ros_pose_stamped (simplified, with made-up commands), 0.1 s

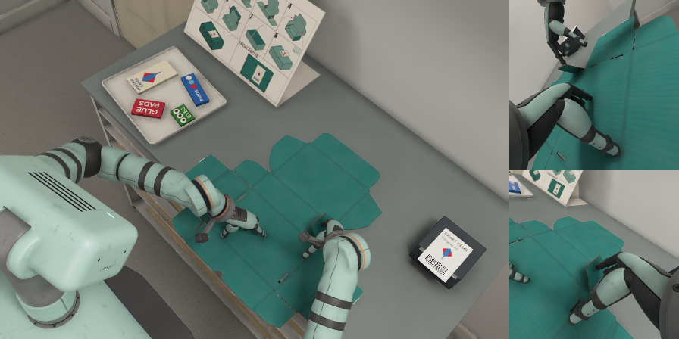R 533 -106 63, -21 35 -91, 96 25 -13, 61, tips 13 -11 103, 13 89 104, 5 37 62. L 435 31 11, -1 -2 -100, -75 67 -1, 62, tips 12 12 103, 13 -89 104, 5 -37 62. Base. Camera 77 -314 1110, 39 36 -85, 72 -69 4
right_pose: {position: {x: 0.5328, y: -0.1056, z: 0.0625}, orientation: {x: -0.609, y: -0.765, z: -0.071, w: 0.196}}
right_gripper: {position: 0.0609}
right_thumb: {thumb_x: 0.0128, thumb_y: -0.0106, thumb_z: 0.1032}
right_index: {index_x: 0.0130, index_y: 0.0890, index_z: 0.1037}
right_middle: {middle_x: 0.0049, middle_y: 0.0368, middle_z: 0.0624}
left_pose: {position: {x: 0.4353, y: 0.0309, z: 0.0106}, orientation: {x: 0.409, y: -0.912, z: 0.007, w: 0.007}}
left_gripper: {position: 0.0618}
left_thumb: {thumb_x: 0.0124, thumb_y: 0.0115, thumb_z: 0.1027}
left_index: {index_x: 0.0129, index_y: -0.0892, index_z: 0.1038}
left_middle: {middle_x: 0.0048, middle_y: -0.0366, middle_z: 0.0622}
base: {forward: 0.0000, left: 0.0000, turn_left: 0.000}

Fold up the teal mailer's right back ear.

right_pose: {position: {x: 0.5332, y: -0.0887, z: 0.0444}, orientation: {x: -0.593, y: -0.788, z: -0.035, w: 0.162}}
right_gripper: {position: 0.0605}
right_thumb: {thumb_x: 0.0126, thumb_y: -0.0103, thumb_z: 0.1033}
right_index: {index_x: 0.0129, index_y: 0.0894, index_z: 0.1037}
right_middle: {middle_x: 0.0049, middle_y: 0.0368, middle_z: 0.0625}
left_pose: {position: {x: 0.4351, y: 0.0318, z: 0.0071}, orientation: {x: 0.411, y: -0.911, z: 0.008, w: 0.007}}
left_gripper: {position: 0.0578}
left_thumb: {thumb_x: 0.0163, thumb_y: 0.0075, thumb_z: 0.1047}
left_index: {index_x: 0.0128, index_y: -0.0901, index_z: 0.1038}
left_middle: {middle_x: 0.0048, middle_y: -0.0366, middle_z: 0.0621}
base: {forward: 0.0001, left: 0.0000, turn_left: 0.000}
